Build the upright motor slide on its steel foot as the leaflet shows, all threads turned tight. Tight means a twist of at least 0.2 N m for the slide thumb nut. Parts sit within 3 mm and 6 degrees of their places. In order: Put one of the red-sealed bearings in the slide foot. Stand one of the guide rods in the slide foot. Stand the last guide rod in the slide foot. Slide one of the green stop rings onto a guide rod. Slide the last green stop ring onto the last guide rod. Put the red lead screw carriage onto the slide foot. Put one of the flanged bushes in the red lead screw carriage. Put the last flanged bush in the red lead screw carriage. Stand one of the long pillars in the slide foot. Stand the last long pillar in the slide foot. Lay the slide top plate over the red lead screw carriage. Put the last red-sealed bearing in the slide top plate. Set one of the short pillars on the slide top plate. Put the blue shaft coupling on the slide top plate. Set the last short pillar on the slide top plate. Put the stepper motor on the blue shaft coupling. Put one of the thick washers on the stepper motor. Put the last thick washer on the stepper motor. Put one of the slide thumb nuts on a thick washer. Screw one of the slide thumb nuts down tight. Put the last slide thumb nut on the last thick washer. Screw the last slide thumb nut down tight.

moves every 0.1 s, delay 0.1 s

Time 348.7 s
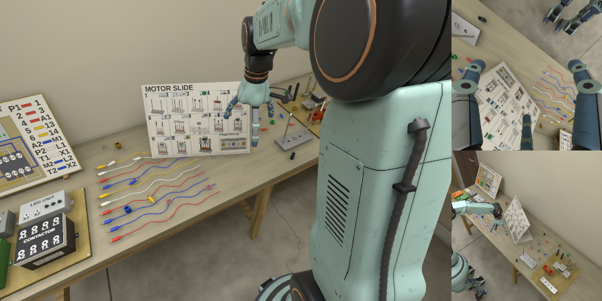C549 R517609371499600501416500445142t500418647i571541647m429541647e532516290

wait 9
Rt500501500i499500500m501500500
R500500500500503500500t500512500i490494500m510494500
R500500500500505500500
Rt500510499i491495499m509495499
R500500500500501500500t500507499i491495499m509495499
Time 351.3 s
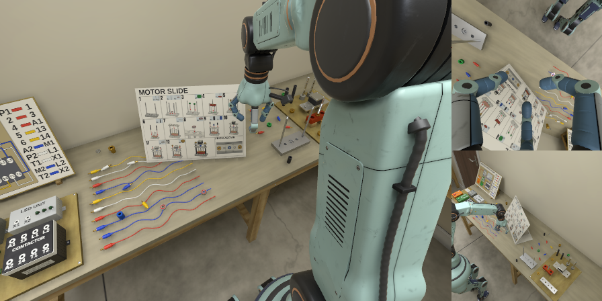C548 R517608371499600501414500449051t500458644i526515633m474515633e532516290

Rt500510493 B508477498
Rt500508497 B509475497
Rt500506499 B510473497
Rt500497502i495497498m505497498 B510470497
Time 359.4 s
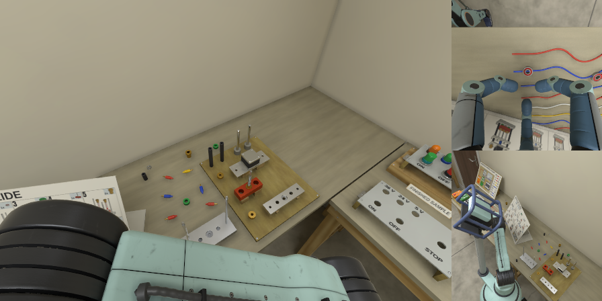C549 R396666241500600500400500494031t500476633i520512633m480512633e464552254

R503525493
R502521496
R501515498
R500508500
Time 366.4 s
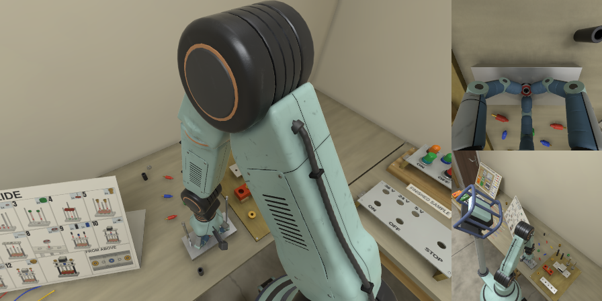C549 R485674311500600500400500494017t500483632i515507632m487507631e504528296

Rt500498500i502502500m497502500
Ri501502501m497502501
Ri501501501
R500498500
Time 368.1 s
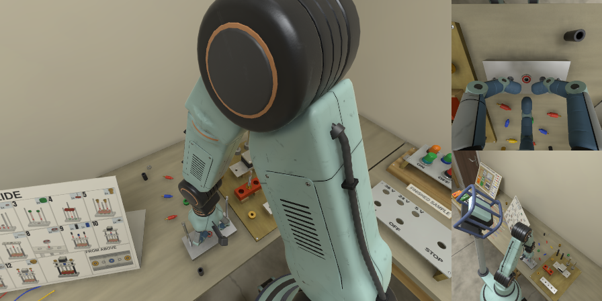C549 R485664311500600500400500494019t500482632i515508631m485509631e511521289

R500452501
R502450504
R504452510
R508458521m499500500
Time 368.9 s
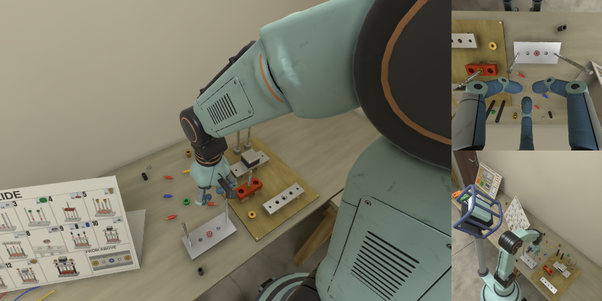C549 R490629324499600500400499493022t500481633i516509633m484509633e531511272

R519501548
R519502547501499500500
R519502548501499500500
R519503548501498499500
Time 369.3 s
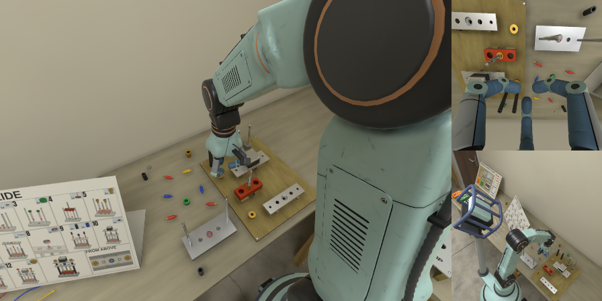C549 R498628345499600499400499491022t500481633i516509633m484509633e528514282

R519503548501498499500
R518502548
R519502548501499500500
R519502547501498500500
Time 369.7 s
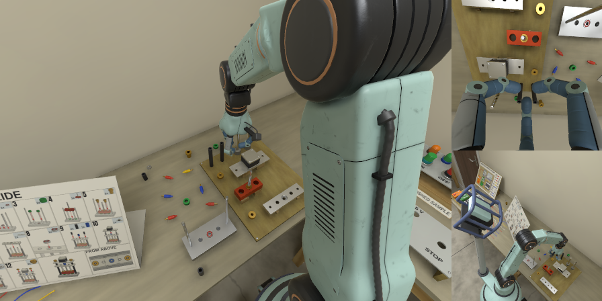C549 R506629366500600499401500489022t500481633i516509633m484509633e527520296

R519502548
R519502548501499500500
R519502547
R518503547501499499500
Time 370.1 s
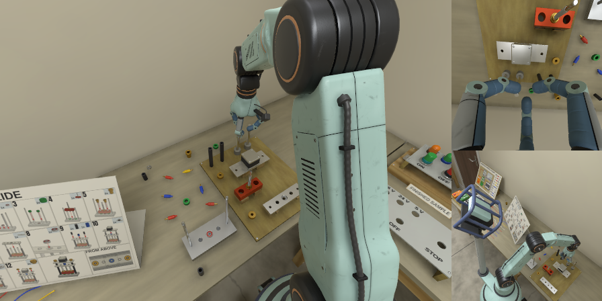C549 R514630387500600500401500486022t500481633i516509633m484509633e528529311

R517506543501498499500
R512514530
R506520517
R502514507
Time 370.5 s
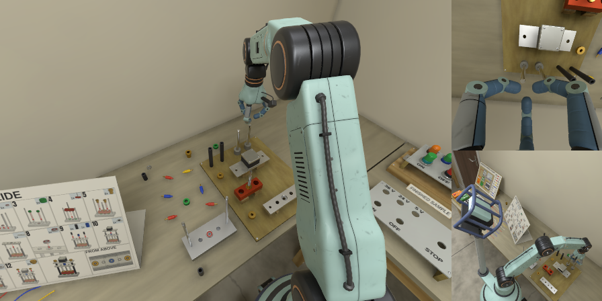C549 R521633405500600500401500484022t500481633i516509633m484509633e530540324

R501505502
hold
R500500499
hold
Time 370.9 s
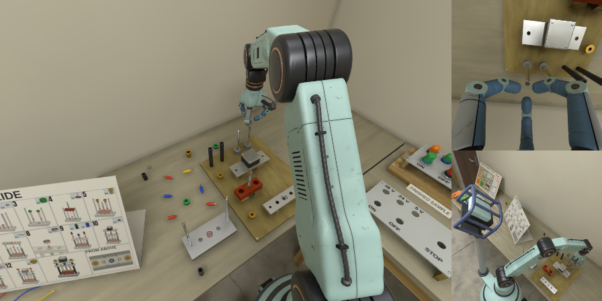C549 R522637407500600500401500484022t500481633i516509633m484509633e530543326

hold
R498509501
R497519502
R498524502
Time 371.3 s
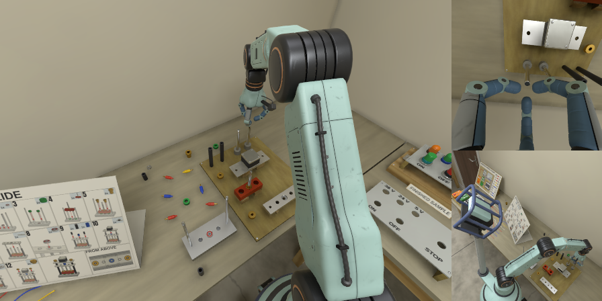C549 R522638407500600500401500484022t500481633i516509633m484509633e530543327

R500523500
R500519499
R500514499
R500508500
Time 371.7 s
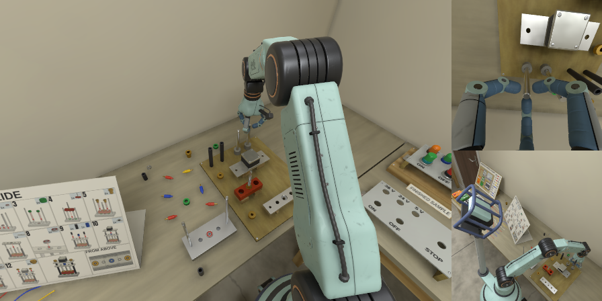C549 R521648407500600500401500484022t500481633i516509633m484509633e530547330

hold
hold
hold
Rt500505500i495498500m505498500
hold
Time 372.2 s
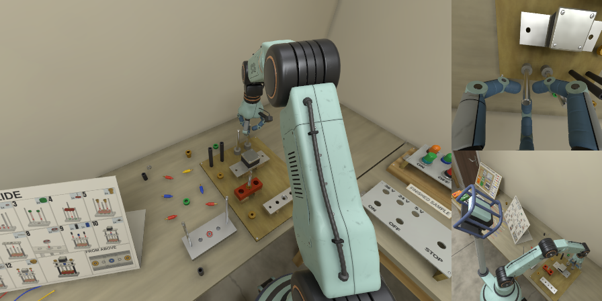C549 R521650407500600500401500484022t500481633i516509633m484509633e529548330

Rt500505500i495498500m505497500
Rt500504500i495497500m504497500
Rt500504500i496497500m504497500
Rt500499500i500499500m502499500
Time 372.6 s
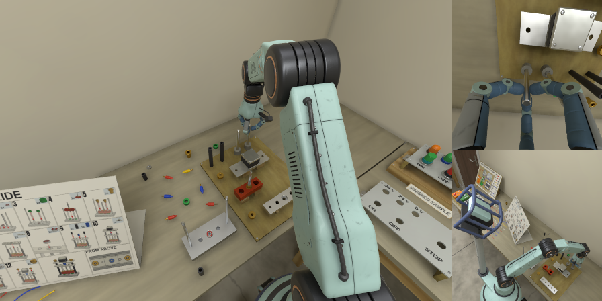C549 R521650407500600500401500484010t500487633i511507633m489506633e529548330

Rt500503498i495497496m505497496
Rt500507494i490494491m510494491
Rt500510493i486492489m513493489
hold
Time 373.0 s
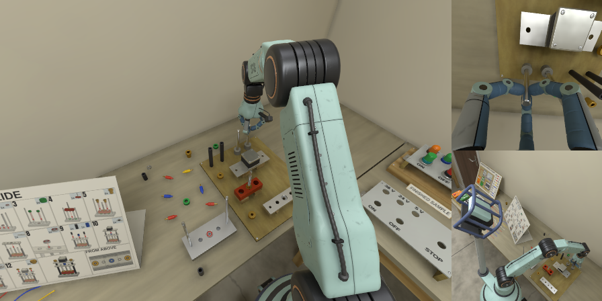C549 R521650407500600500401500484007t500488632i510506632m491505632e529548330

R500496500i488493490
R500489500
R500479500
R500468500
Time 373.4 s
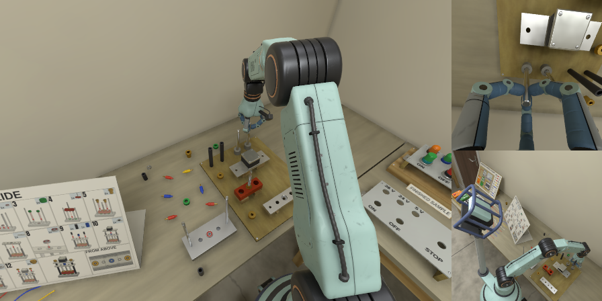C549 R521647407500600500401500484007t500488632i510506632m491505632e530547329

R500457500
R500450500
R497449495
R493451486499501500500
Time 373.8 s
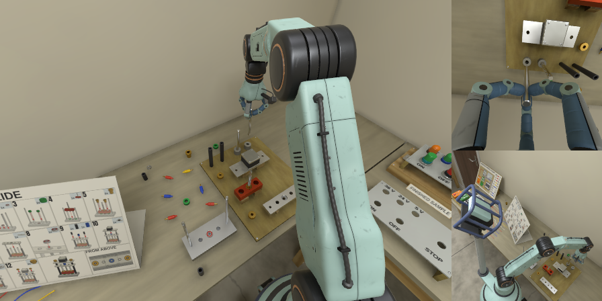C549 R521627407500600501401500484007t500488632i510506632m491505632e530541325

R488460474499503500500
R482475462500504500500
R478490455500504500500
R477501453499505500500
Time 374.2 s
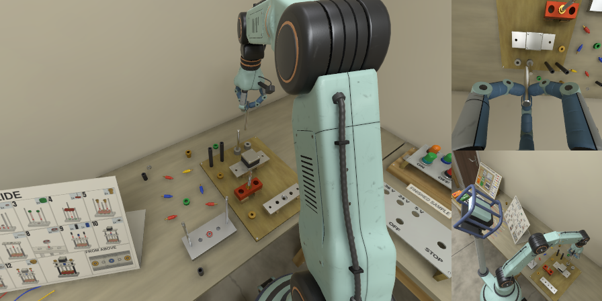C549 R515613394500600501401500489007t500488632i510506632m491505632e529530313

R477507453499505500500
R477508453499505500500
R477508452499505500500
R476508452500505500500
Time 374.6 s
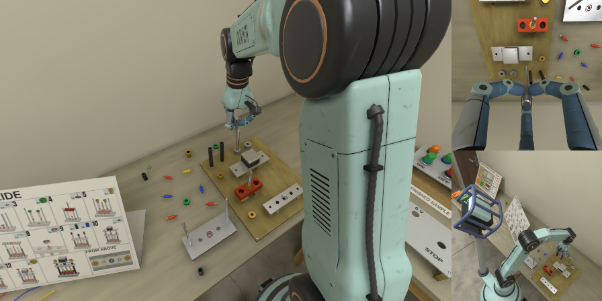C549 R505616373501600500400501496007t500488632i510506632m491505632e527521298

R477508453500504501500
R477508452499504501500
R480508452499505500500
R483508451499505500500
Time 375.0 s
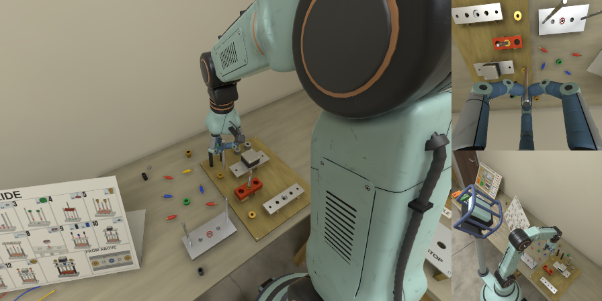C549 R495620352500600501400500503007t500488632i510506632m491505632e527515285

R489508450499505500500
R495509448499505500500
R499512450500504501500
R502518454500504501500
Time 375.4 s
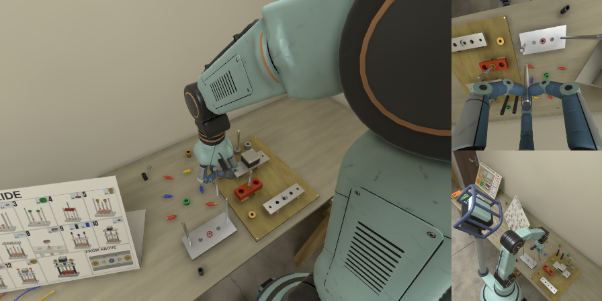C549 R491624329501600501401500511007t500488632i510506632m491505632e531511273

R503526465499503500500
R502534477499502500500
R500535489
R500533496
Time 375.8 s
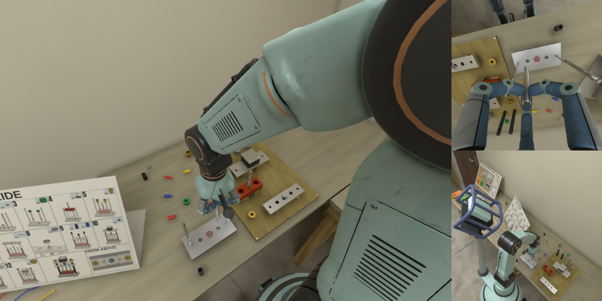C549 R492637316500600501401500515007t500488632i510506632m491505632e532511270

R500523499
R500510500
hold
hold
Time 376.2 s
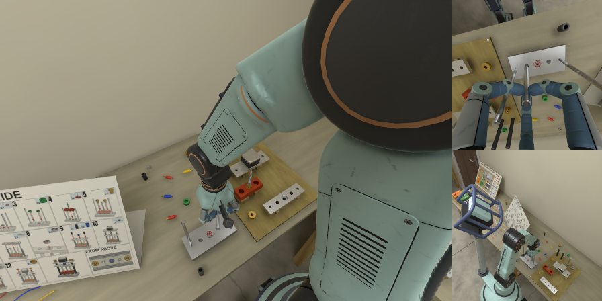C549 R492645315500600500401500515007t500488632i510506632m491505632e527513276

hold
R500504500499500501500
R501509500
R501509500
